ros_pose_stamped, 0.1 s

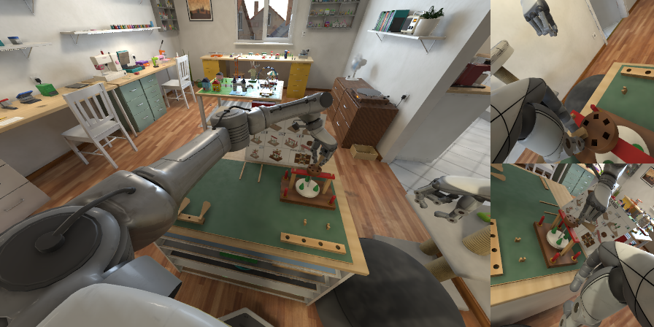R 603 -303 240, 0 0 -100, 52 85 0, 6, tips 17 35 123, 18 67 124, 7 47 80, -11 44 71. L 743 8 192, -2 -3 -100, 22 98 -3, 1, tips 17 -38 134, 17 -62 136, 7 -48 68, -11 -47 60. Base. Camera 131 37 647, 66 35 -66, 47 -88 0
right_pose: {position: {x: 0.6033, y: -0.3029, z: 0.2403}, orientation: {x: -0.270, y: -0.963, z: 0.000, w: 0.001}}
right_gripper: {position: 0.0064}
right_thumb: {thumb_x: 0.0170, thumb_y: 0.0347, thumb_z: 0.1227}
right_index: {index_x: 0.0182, index_y: 0.0673, index_z: 0.1239}
right_middle: {middle_x: 0.0070, middle_y: 0.0472, middle_z: 0.0802}
right_ring: {ring_x: -0.0107, ring_y: 0.0436, ring_z: 0.0713}
left_pose: {position: {x: 0.7429, y: 0.0076, z: 0.1919}, orientation: {x: -0.109, y: -0.994, z: 0.014, w: 0.007}}
left_gripper: {position: 0.0005}
left_thumb: {thumb_x: 0.0165, thumb_y: -0.0385, thumb_z: 0.1345}
left_index: {index_x: 0.0172, index_y: -0.0622, index_z: 0.1362}
left_middle: {middle_x: 0.0066, middle_y: -0.0482, middle_z: 0.0683}
left_ring: {ring_x: -0.0110, ring_y: -0.0469, ring_z: 0.0598}
base: {forward: 0.0000, left: 0.0000, turn_left: 0.000}

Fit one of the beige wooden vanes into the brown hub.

right_pose: {position: {x: 0.6033, y: -0.3031, z: 0.2403}, orientation: {x: -0.270, y: -0.963, z: 0.000, w: 0.001}}
right_gripper: {position: 0.0060}
right_thumb: {thumb_x: 0.0173, thumb_y: 0.0354, thumb_z: 0.1227}
right_index: {index_x: 0.0183, index_y: 0.0664, index_z: 0.1238}
right_middle: {middle_x: 0.0069, middle_y: 0.0474, middle_z: 0.0805}
right_ring: {ring_x: -0.0107, ring_y: 0.0436, ring_z: 0.0714}
left_pose: {position: {x: 0.7430, y: 0.0075, z: 0.1918}, orientation: {x: -0.109, y: -0.994, z: 0.014, w: 0.007}}
left_gripper: {position: 0.0012}
left_thumb: {thumb_x: 0.0166, thumb_y: -0.0379, thumb_z: 0.1345}
left_index: {index_x: 0.0171, index_y: -0.0626, index_z: 0.1361}
left_middle: {middle_x: 0.0065, middle_y: -0.0476, middle_z: 0.0689}
left_ring: {ring_x: -0.0110, ring_y: -0.0469, ring_z: 0.0597}
